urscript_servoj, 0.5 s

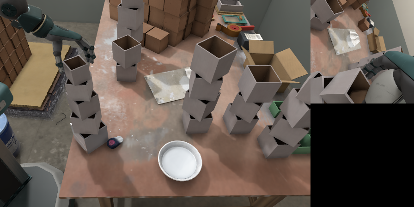R joints -42 -10 124 27 -30, 386 293 1221, 28 -15 -95, 40 91 -3, 82, tips 16 -2 125, 21 95 126, 4 95 125. Torso joints 711. Base. Camera 831 -154 1709, -23 63 -74, 91 42 8
servoj([-0.7415, -0.1713, 2.1598, 0.4630, -0.5287])
rq_move(38)
set_thumb([0.016, -0.002, 0.125])
set_index([0.021, 0.095, 0.126])
set_middle([0.004, 0.095, 0.125])
set_torso([0.711])
set_base([0.000, 0.000, 0.0000])

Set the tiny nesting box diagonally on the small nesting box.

servoj([-0.7421, -0.2066, 2.0512, 0.6066, -0.5282])
rq_move(41)
set_thumb([0.015, -0.001, 0.125])
set_index([0.021, 0.095, 0.125])
set_middle([0.004, 0.095, 0.126])
set_base([0.000, 0.000, 0.0004])
